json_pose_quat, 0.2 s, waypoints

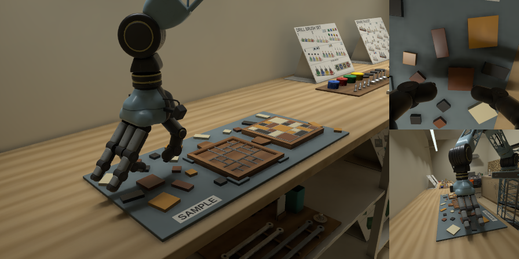R 806 231 53, -1 0 -100, 25 97 0, 47, tips 0 -36 158, 30 121 160, 0 34 160, -30 123 159. Camera 378 738 376, 50 -79 -35, -85 -52 -3
{"arm": {"position": [0.806, 0.231, 0.053], "rotation": [0.004, -0.125, -0.992, -0.002], "gripper": 0.047, "thumb": [0.000, -0.036, 0.158], "index": [0.030, 0.121, 0.160], "middle": [0.000, 0.034, 0.160], "ring": [-0.030, 0.123, 0.159]}}

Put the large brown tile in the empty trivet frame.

{"arm": {"position": [0.815, 0.243, 0.045], "rotation": [0.001, -0.117, -0.993, -0.002], "gripper": 0.048, "index": [0.030, 0.125, 0.156], "middle": [0.000, 0.035, 0.160], "ring": [-0.030, 0.125, 0.157]}}
